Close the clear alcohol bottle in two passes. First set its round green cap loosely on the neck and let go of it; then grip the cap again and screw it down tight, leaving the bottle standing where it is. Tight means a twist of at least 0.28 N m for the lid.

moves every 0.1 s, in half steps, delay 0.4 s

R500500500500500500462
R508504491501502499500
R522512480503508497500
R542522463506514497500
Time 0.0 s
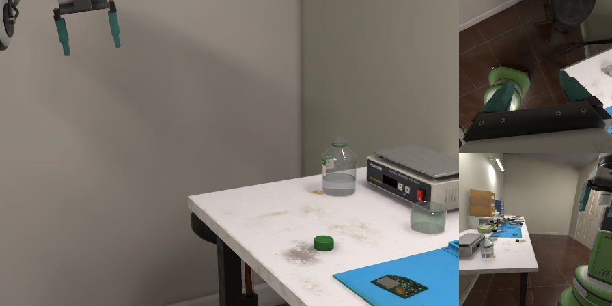C515 R429533587508599512598490518094e382482651

R556532448508518494500e624490478
R568538438508522491500e647504467
R573542434508524491500e645504451
R575544431510526490500e643518441
R575544431511528489500e638534436
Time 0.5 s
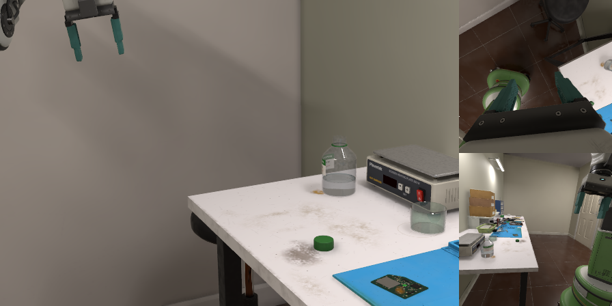C515 R435537581511598514599488510072e391479649

R577542430510528490500e619526429
R575542431511528491500
R577544432513530490500
R578544434513532487500
R577544432513532487500
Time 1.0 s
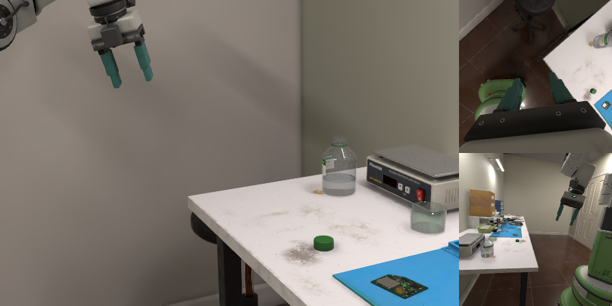C515 R455548563523595520597480485056e430483635

R577544432514532488500e560516427
R577542435514534488500e550516429
R574540438513534487500e541518434
R570540440513534487500e536520440
R567538442514536488500e530520443
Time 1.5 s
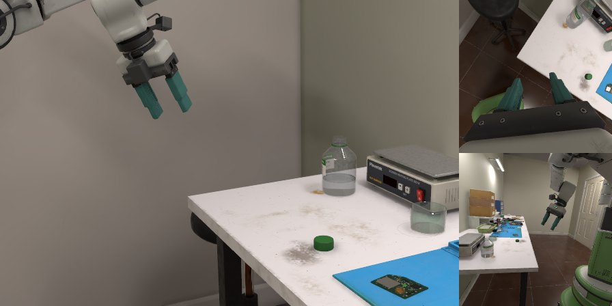C515 R475560545538590522586474457056e453488614

R564536448514536488500e525520452
R561534451514534488500e521518456
R557534452513534487500e518520459
R554530455511534489500e514516463
R550528460513534490500
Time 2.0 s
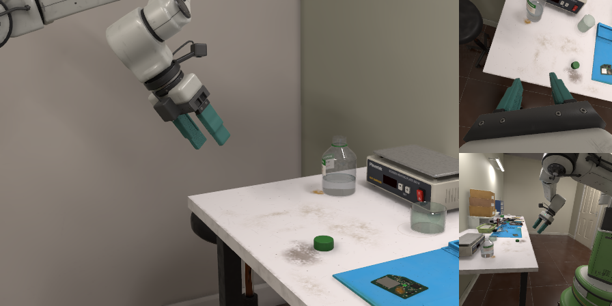C515 R494571528553582519565474429056e464493596

R548528462514534488500
R543528467514534488500
R541524470514534488500
R538522473514534488500
R532522475514534488500
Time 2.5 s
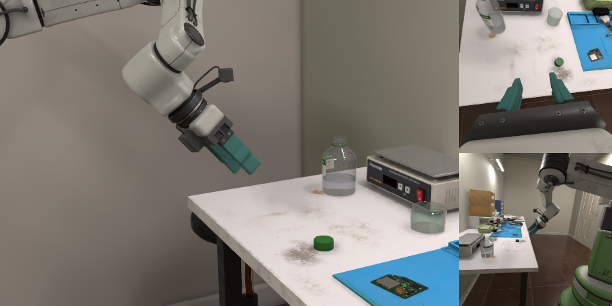C515 R508580516566575510537479410056e469498585

R528520480511534489500e501502493
R525518480511534489500e501498490
R521516484513532490500
R517512488511528491500
R511508494508520491500
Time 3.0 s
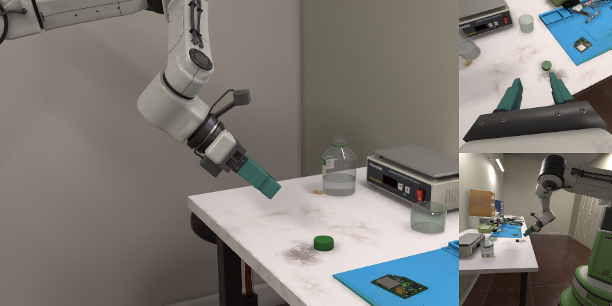C515 R518587508575566497505489401056e471501579

R506506497506514494500
hold
R501500501
R500498500500500500500
hold
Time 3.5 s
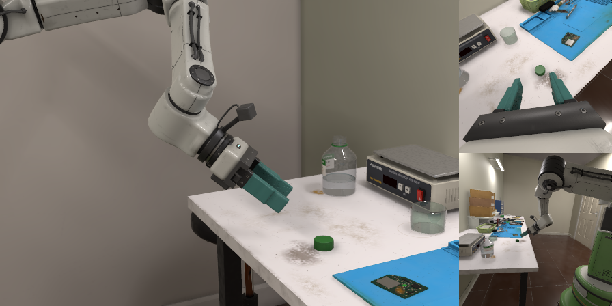C515 R523590505578561484480499402056e471501578

R500500500500500500492
R518506493
R545514482500502500500
R563530475
R569548472500502500500
R555552478500502500500e508546460
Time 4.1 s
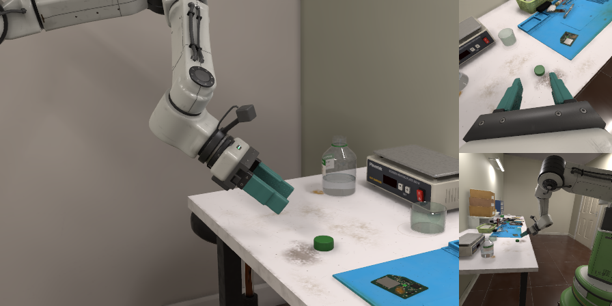C515 R524591505578561483478500402056e471501578

R529540487
R510522496
R503510500
hold
hold
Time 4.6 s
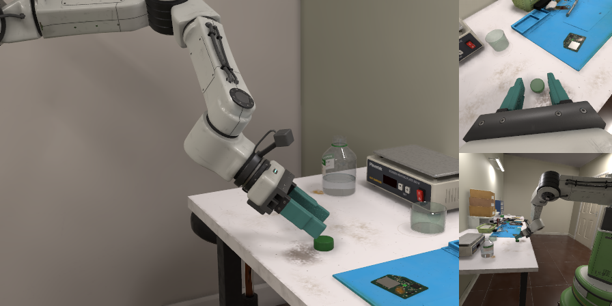C515 R539601499577561482477500403048e473510570

R499500499500500500481
R501510499
R504522499500500500460
R503518500500500500460
R500506500500500500460
R500498500500500500460
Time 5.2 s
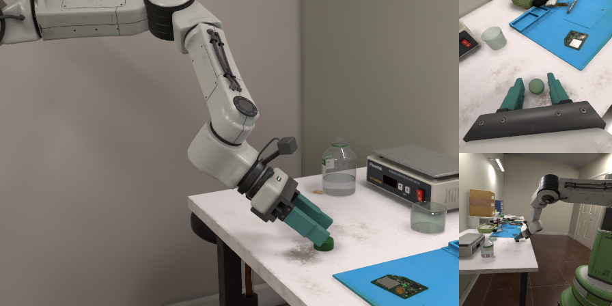C515 R539603499577561482477500403048e473513569

R500500500500500500467
hold
R500496500
R500484503499494501500
R502468510500488503500
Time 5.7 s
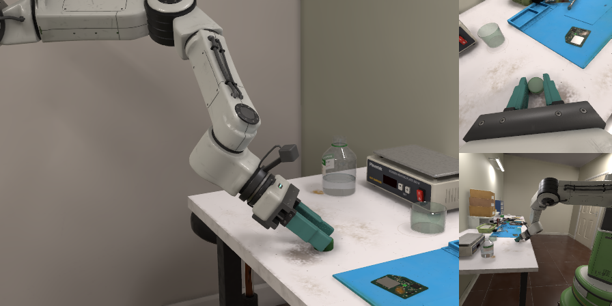C515 R540606498577561482477500403032e473516568

R503450528499480504500
R505436547500474506500
R507434565500472506500e493444527
R508438575500472506500e491444533
R511444586500472506500
R511450589500474506500
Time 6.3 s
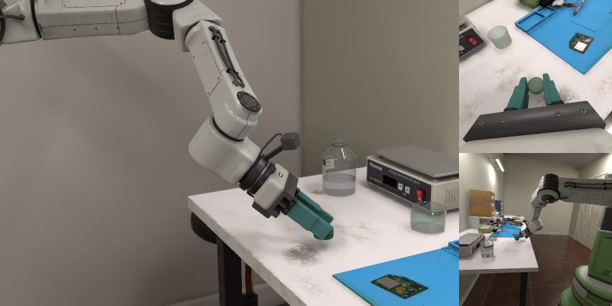C515 R540600501578562488485499401031e473511570

R511456592500476506500
R510460593499478504500e482464547
R509466595499478504500e481468546
R510470596500476506500e481474543
R511474597500476506500e481480543
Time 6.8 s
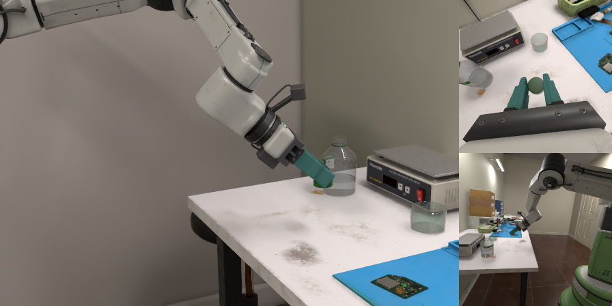C515 R543584522575566507510499401031e470498580

R510476596500476506500e481482540
R507484588499476504500e484490534
R507490573500480503500e488496527
R505494552500486503500e492500520
R503498534500490503500e496500510
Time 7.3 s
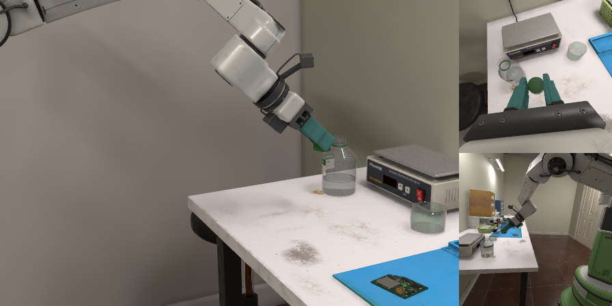C515 R545575547569569522531499405031e465491592

R502500516
hold
hold
hold
R527504512496500507500
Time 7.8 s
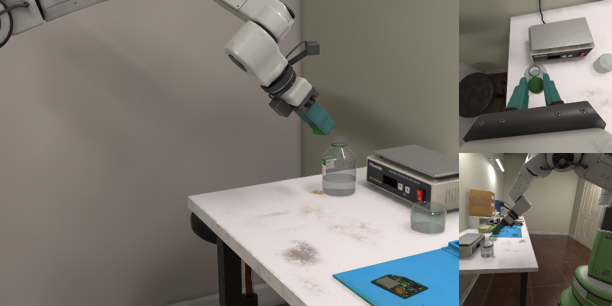C515 R547573564562572532546500411031e462489599

R554510525493500513500
R557514527493500513500
R543510519496500507500
R523510511497500503500
R506510503
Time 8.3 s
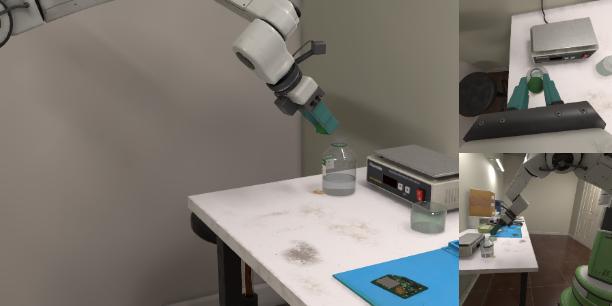C515 R551574567559575531547500412031e463491599

R496506499
R493504496501500499500
R494502497504500493500
R494502497507500487500
R496504499511500480500e503484486
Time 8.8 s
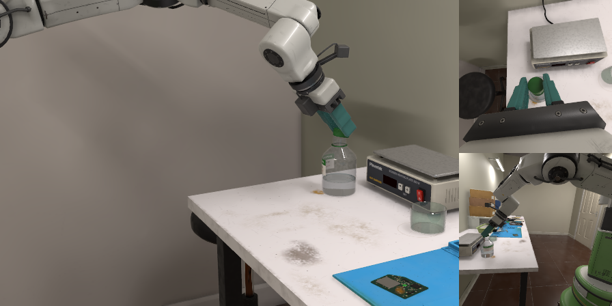C515 R558577570555578529547500412031e465499599

R499504499514500477500
R499506499512500479500
R500508500510500481500
R499506499
hold
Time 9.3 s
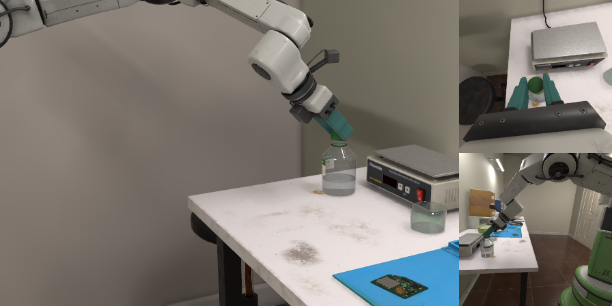C515 R557578570563570533547500411031e465497597

hold
R501504501500500500510
R501500501
hold
hold
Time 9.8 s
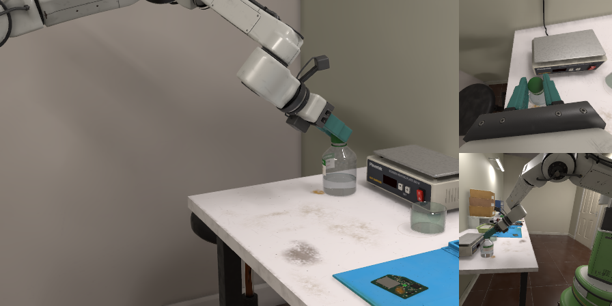C515 R557578569570561537546500411031e466496595

R500500500
hold
hold
R500500500500500500507
R500500500493494504500
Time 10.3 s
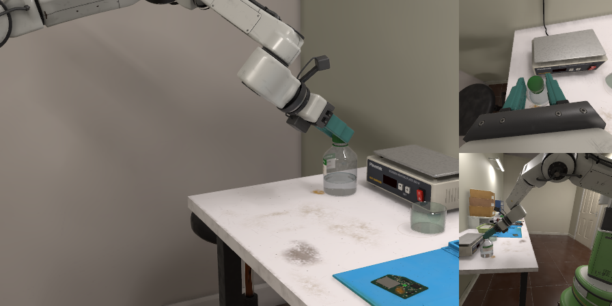C515 R557579570570561537546500411041e466496595

R499502501486488512500
R499504501480484517500
R499504501476480522500
R497502500476480522500
R497504500476480522500e504518499
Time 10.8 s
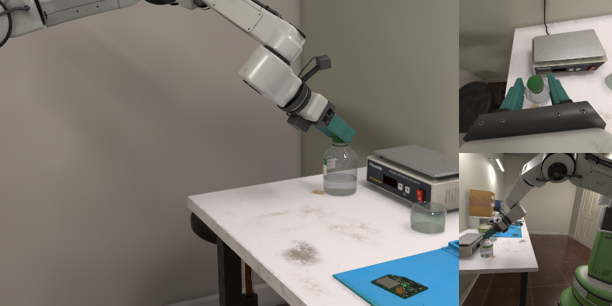C515 R557579570568564537549498413048e466496595

R499504499476480522500
R499502499476480522500
R497504497476480522500
R497502497476480522500
R497502497476480522500
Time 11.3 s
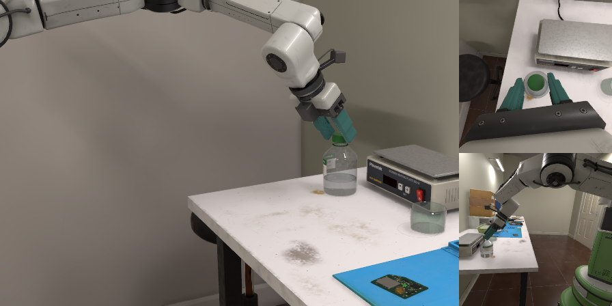C515 R557580570547582532565492424048e466501596

R496502499476478522500
R497502497476478522500
R497502497476480522500
R497502497476480522500
R499500499478476520500
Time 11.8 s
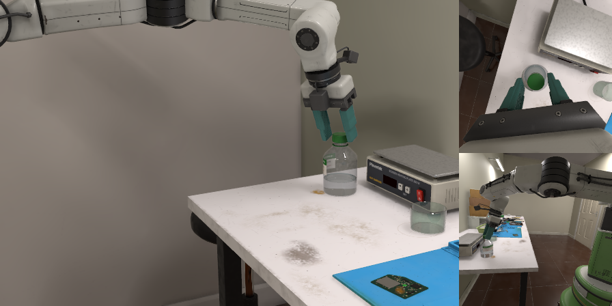C515 R556581569524595519580492440048e468509593

R499500499486452512500
R499500499494424503500
R500498500497404500500
R501500501497394500500
R501500501499390499500
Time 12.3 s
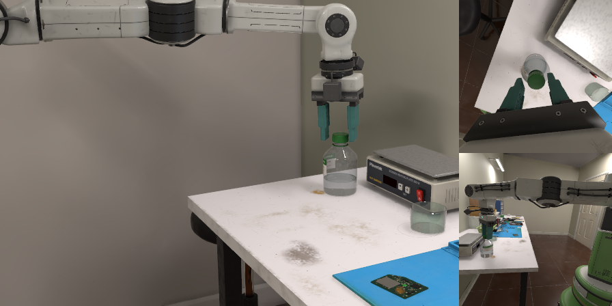C515 R555581568503600501592498461048e472517581

R500500500500390500500
R499498501499390501500
R499500499497388500500
R499500501499388499500
R500500500497388500500
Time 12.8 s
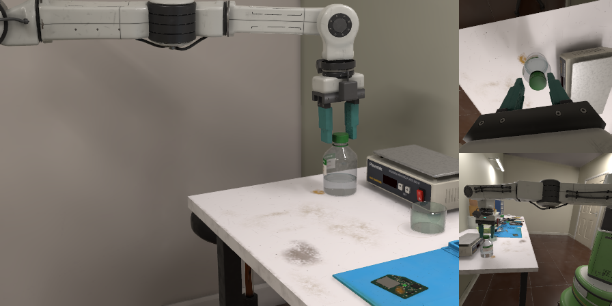C515 R555581568502600500591498540048e472518578

R500498500497390500500
R500498500497390500500
R500498500497388500500
R500500497497388500500
R500500500500390500500
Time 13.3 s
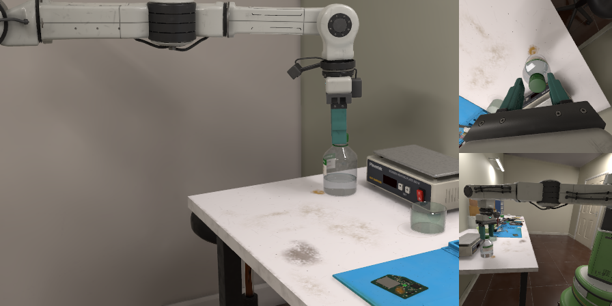C515 R555581569502600500503500600048e472518578

R500500500497390500500
R500498500497388500500
R499498501497388500500
R499498499499390499500
R500500503499390499500
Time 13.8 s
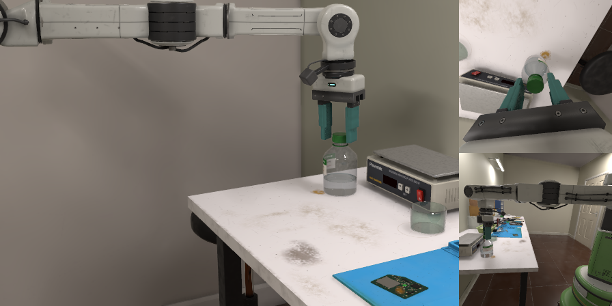C515 R555581568502600500416501555048e472519577

R501500499497402500500
R500500497499418501500e503496491
R499500499500450500500
R500498500500480500500
hold
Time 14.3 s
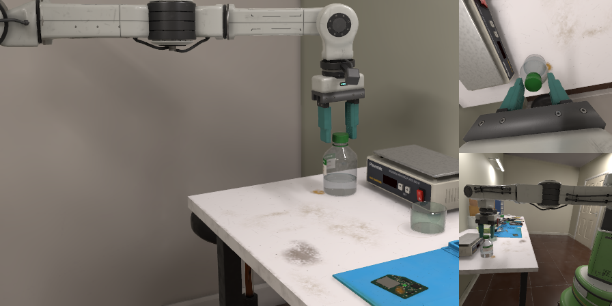C515 R555581569502600500409502458048e472519579

hold
R504500504
R507500504500500497480
R504498501
hold
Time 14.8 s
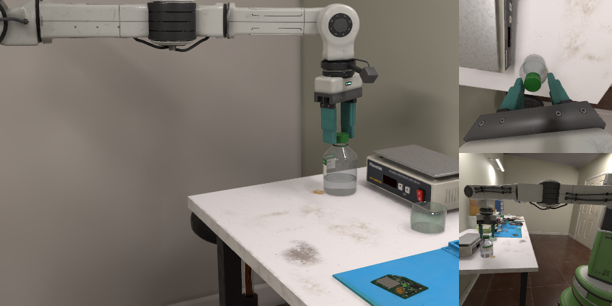C515 R555581568502600500426501432048e472519577

hold
hold
R500500500
hold
hold
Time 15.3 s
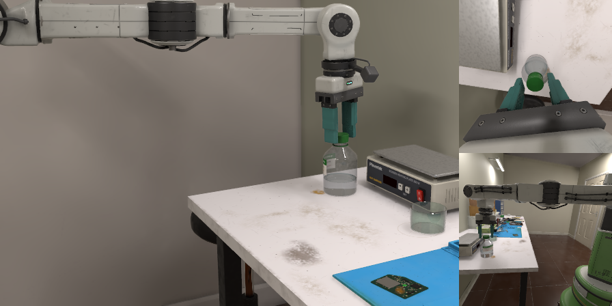C515 R556581569503600500426502432045e472518577

hold
R500500500500500500490
hold
hold
hold
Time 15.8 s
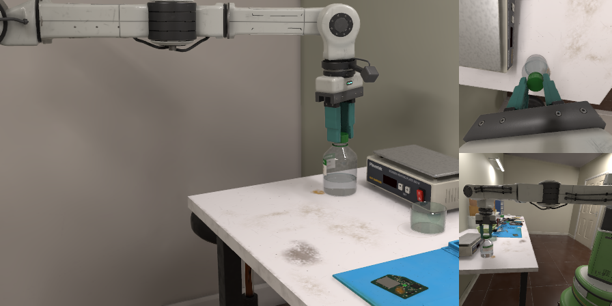C515 R556581569503600500426502432032e472518576

hold
hold
R500504500500508500500
R501510499500520500500
R501514499503546500500
R501514499504580499500
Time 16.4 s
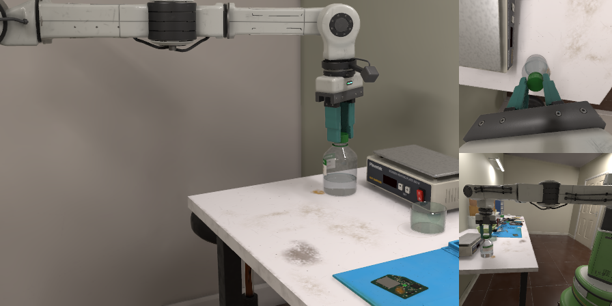C515 R556581569503600500426502432031e472518576

R500516500503602500500
R500516503503608500500
R500516500504610499500
R501518501504610499500
R501518501506610497500
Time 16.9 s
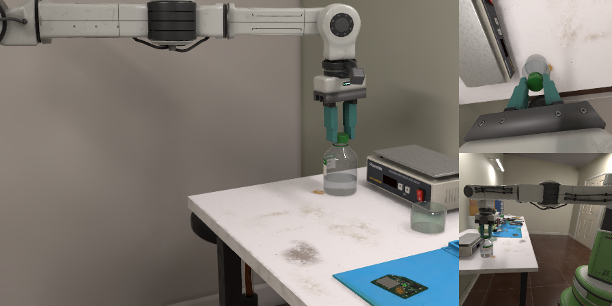C515 R556581569503600500405503470031e472518575

R501520501506610497500
R503520503504610499500
R503520500504610499500
R503522500504612499500
R501522501504612499500
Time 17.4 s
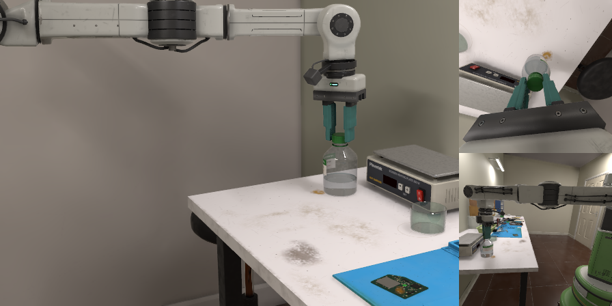C515 R556581569503600499423502564031e472519575

R500524500504610499500
R500524500504610499500
R500526500506610500500
R501526501507610498500
R501528501506610497500
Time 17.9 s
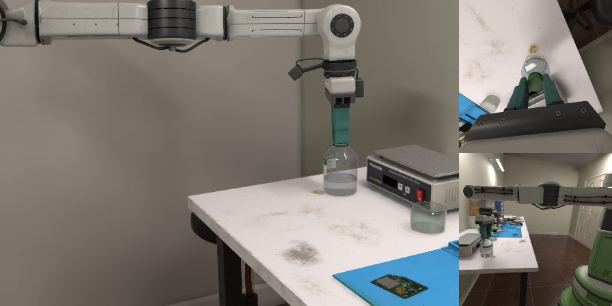C515 R556581569503600499513500599031e472519574

R503528503504610499500
R503530503504610499500
R503530500506610497500
R503532500506610497500
R504534501506610497500
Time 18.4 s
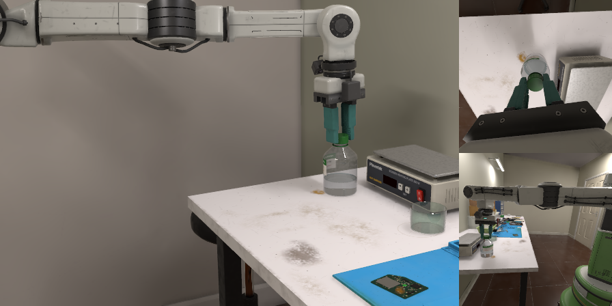C515 R556582569502600499590498543031e472519575

R503534500504604499500
R503534500503592497500
R503536500503572497500
R500536500501552499500
R499534501500532500500
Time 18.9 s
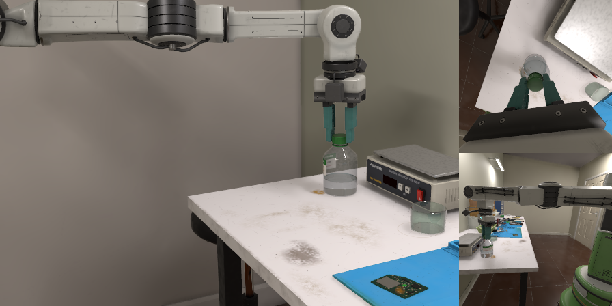C515 R556582569502600500585498448031e473518573

R499534504500514500500
hold
hold
R500518503
R500504503500502500510
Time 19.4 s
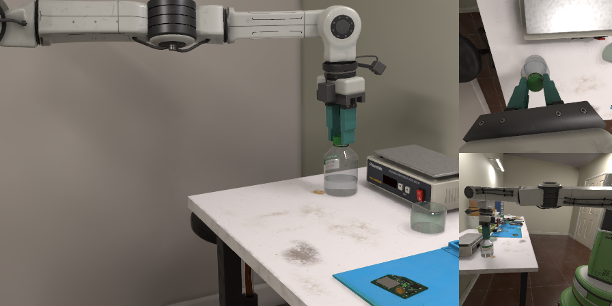C515 R556582568503600500550498413031e473519574

R499502501
hold
hold
hold
R500498500
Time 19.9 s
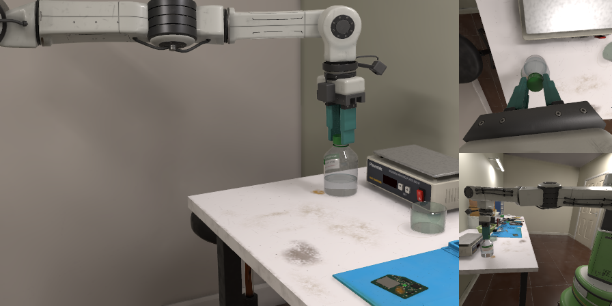C515 R556582569503600500549499413031e472519574

R500496500501500499540
R500476500500500494540
R497456500501500490540
R490448502501500484535
R482450499500500480500
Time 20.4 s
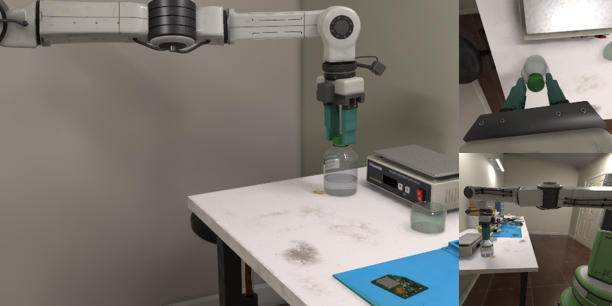C515 R556582569503600500549498413041e472519576

R477452500500500477500
R475454498500500475500
R470458496501500473500e460504578
R476470499500500480500e470496557
R489486497e485500524
